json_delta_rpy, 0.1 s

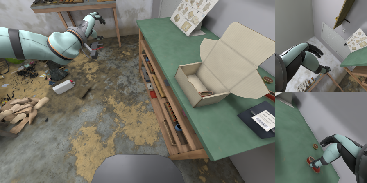R 473 -651 976, 25 -9 -96, 71 -66 25, 67, tips 12 0 105, 18 79 106, 3 79 105. L 637 160 1101, 77 -26 -58, -55 19 -82, 44, tips 12 -11 104, 18 -67 105, 4 -67 105. Base. Head 1 44. Camera 171 0 1301, 58 1 -82, 1 -100 0

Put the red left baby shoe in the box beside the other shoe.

{"right": {"position": {"x": -1.1, "y": -13.5, "z": -11.2}, "rotation": {"roll": 1.3, "pitch": 2.3, "yaw": -3.6}}, "left": {"grip": 0.55}}
